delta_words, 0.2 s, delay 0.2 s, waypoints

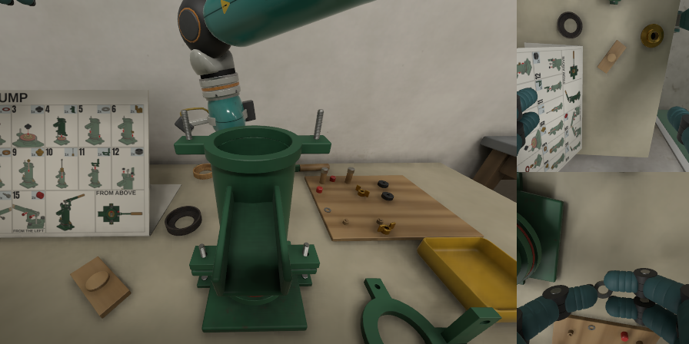R -34 188 315, 15 99 1, -29 3 96, 5, tips 0 -13 129, 12 9 131, -12 9 131. L -256 -71 194, -1 100 1, 2 1 -100, 114, tips 0 67 146, 12 -65 147, -12 -65 147. Base. Head 0 30. Camera 310, 0 50 87, 100 0 0

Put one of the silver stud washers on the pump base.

R left 50 up 4 near 36 tipnear 1 ccw 9 tipright 2 close 4t500504497i500497498m500497499 L right 0t500500500i500500500m500499500 B500500500
